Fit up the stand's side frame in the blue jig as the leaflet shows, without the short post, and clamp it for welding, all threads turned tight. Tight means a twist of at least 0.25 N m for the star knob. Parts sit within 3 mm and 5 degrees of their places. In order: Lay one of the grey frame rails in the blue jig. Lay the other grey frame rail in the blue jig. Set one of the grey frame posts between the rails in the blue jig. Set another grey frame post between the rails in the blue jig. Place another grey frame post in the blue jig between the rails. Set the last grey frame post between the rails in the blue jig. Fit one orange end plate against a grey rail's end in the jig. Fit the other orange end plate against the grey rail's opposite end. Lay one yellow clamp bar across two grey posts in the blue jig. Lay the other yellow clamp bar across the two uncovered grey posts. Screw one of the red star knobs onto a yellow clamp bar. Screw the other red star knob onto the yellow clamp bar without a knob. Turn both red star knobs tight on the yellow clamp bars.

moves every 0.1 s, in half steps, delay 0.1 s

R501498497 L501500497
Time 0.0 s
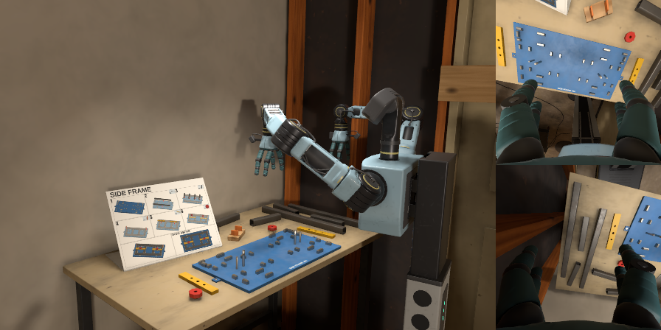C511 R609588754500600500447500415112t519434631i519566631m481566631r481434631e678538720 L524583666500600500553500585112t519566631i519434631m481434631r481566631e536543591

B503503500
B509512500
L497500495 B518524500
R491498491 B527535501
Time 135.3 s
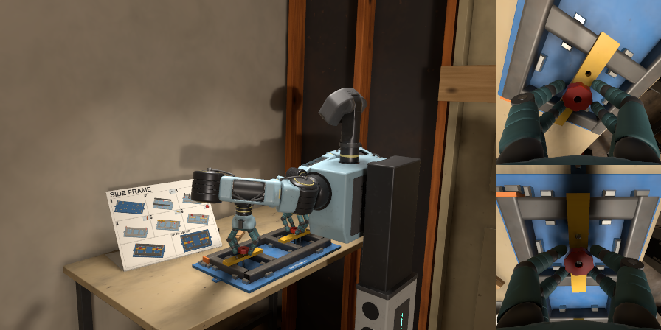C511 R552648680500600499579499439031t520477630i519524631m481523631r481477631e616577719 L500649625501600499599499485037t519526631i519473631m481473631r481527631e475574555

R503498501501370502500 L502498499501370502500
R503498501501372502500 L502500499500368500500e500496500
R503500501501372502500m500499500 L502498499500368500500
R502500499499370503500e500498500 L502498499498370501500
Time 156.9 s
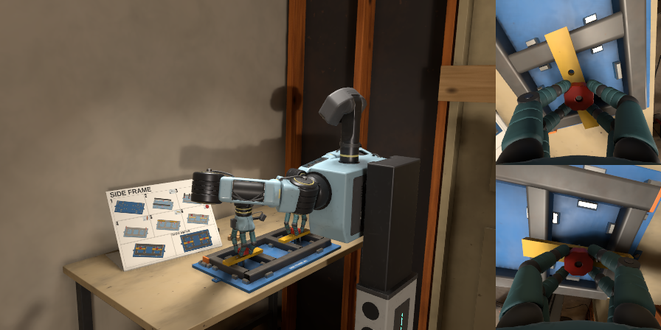C511 R552649680500600499553501585025t519480631i519521632m481522631r481478632e616577719 L499650625500600500546500411021t520519630i519482630m481483630r481518630e475575555

Rt499517492i500471486m500471487r500529486 Li502536478m502531483r502466480
R502498499500508500500i500473488 Lt498480492i502536478m502531483r502466480
R502498499500546500500i500475488r500526488e500494500 Li502536478m502531483r502466480
R502498499500588500500t500516493i500474487m500472487r500527487 Li502536478m502531483r502466480
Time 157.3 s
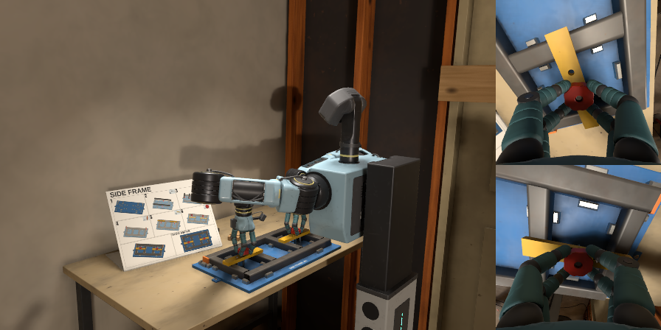C511 R552650680500600498553501585020t519482630i519518631m481519630r481481631e616577719 L499650625500600500546500411021t520519630i519482630m481483630r481518630e475575555

R502498499500618500500t500515494i500476489m500474488r500526488 Li502536478m502531483r502466480
R502498499502628499500 Li502536478m502531483r502466480
R502498499501632497500t499516493i500474487m500472487r500527487e495498498 Li502536478m502531483r502466480
R502498499501634497500t499519492i500471485m500469484r500531484 Li502536478m502531483r502466480
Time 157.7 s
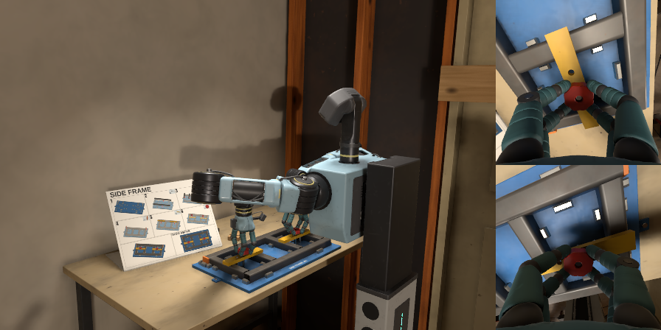C511 R552650680500600498588501547019t519483630i519518630m481519630r481481631e616577719 L499650625500600500546500411021t519519630i519482630m481483630r481518630e475575555

R502498499499634498500t499521490i500468482m500465481r500533482 Li502536478m502531483r502466480
R502498499500468500500t499522490i500466481m500464480r500534481 Li502536478m502531483r502466480
Li502536478m502531483r502466480
Li502536478m502531483r502466480
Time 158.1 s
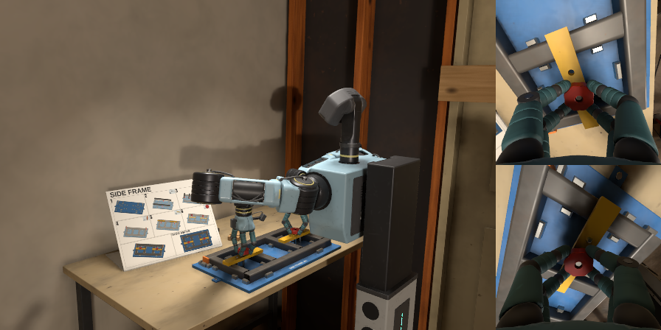C511 R552650680500600498598500482019t519483630i519518630m481519630r481481630e616577719 L499650625500600500546500411021t519519630i519482630m481483630r481518630e475575555

Ri500466480r500535480 Li502536478m502531483r502466480
Li502536478m502531483r502466480
R502498499501510502500 L502498499500508500500i502536478m502531483r502466480
R502498499500546500500 L502498499500528500500i502536478m502531483r502466480
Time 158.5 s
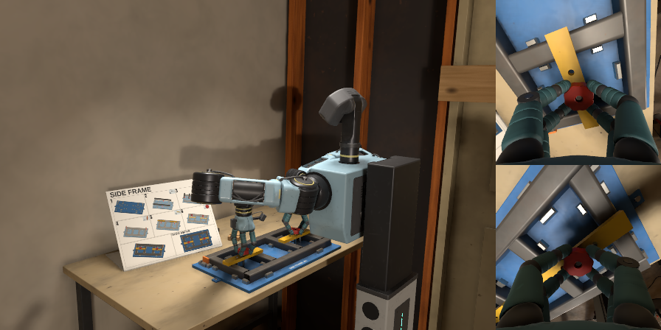C511 R552650680501600498599500511018t520484630i519518630m481517630r481481630e616578719 L499650625500600500546500411021t519519630i519482630m481483630r481518630e475575555

R502498499500566500500 L502498499500538500500i502536478m502531483r502466480
R502498499500552500500 L502498499500530500500i502536478m502531483r502466480
Li502536477m503531483r502466480
Li502536477m503531483r502466480
